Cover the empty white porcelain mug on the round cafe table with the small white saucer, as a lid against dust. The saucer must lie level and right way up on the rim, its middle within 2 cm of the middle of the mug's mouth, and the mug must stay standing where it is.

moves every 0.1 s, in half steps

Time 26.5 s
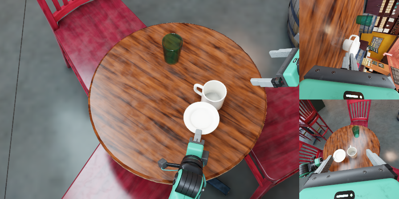C565 R574777404434566536556511582110e681798402 L533833379523540589510408538004e488841248

L534430572502516501500
L535448581502516501500
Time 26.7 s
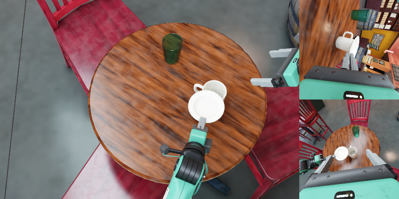C565 R574777404434566536556511582110e681798402 L536826386528540587513408538004e487835258

L534476578502514501500
L530500569500510500500
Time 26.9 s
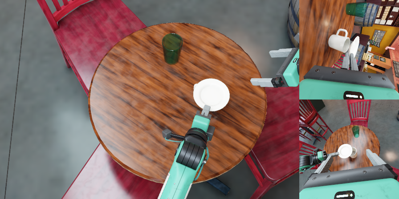C565 R574777404434566536556511582110e681798402 L540823395533540586515408537004e488829267

L523522550500508500500
L514530531500506500500
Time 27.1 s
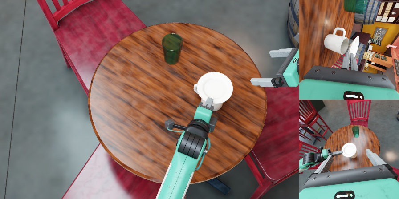C565 R574777404434566536556511582110e681798402 L543825401535540584516409537004e490827272

L506528514502504501500
L503516505
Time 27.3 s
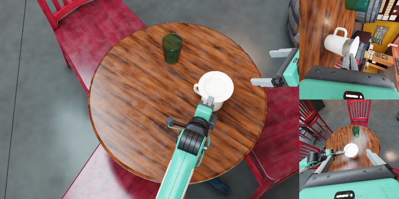C565 R574777404434566536556511582110e681798402 L543828404537540584517408536004e491828273

L501508498
L501502498500500500500
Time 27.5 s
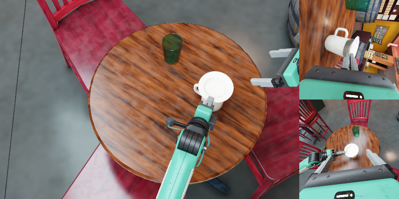C565 R574777404434566536556511582110e681798402 L543829404537540584517408536004e492828273

hold
hold
